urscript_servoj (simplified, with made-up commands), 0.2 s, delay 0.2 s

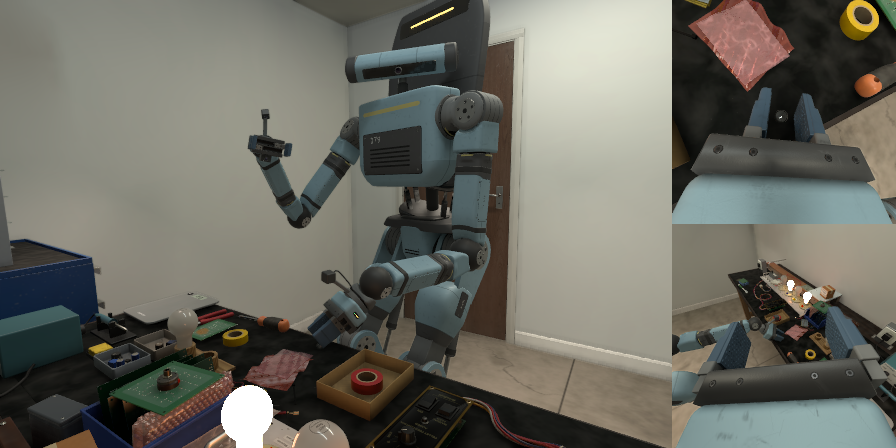R joints 31 18 -22 117 -99 58 -40, 548 -59 473, 25 97 -8, 95 -23 20, 94. L joints 3 -1 7 90 25 -43 147, 623 292 32, 79 -21 -57, -26 -97 0, 31. Torso joints 435. Camera 1035 969 379, -56 -82 -13, -82 57 -3
right: servoj([0.5392, 0.3138, -0.3857, 2.0413, -1.7301, 1.0202, -0.7041])
right: rq_move(0)
left: servoj([0.0436, -0.0136, 0.1187, 1.5772, 0.4434, -0.7489, 2.5640])
left: rq_move(170)
set_torso([0.435])

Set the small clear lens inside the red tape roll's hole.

left: servoj([0.0440, -0.0131, 0.1177, 1.5546, 0.4535, -0.7280, 2.5515])
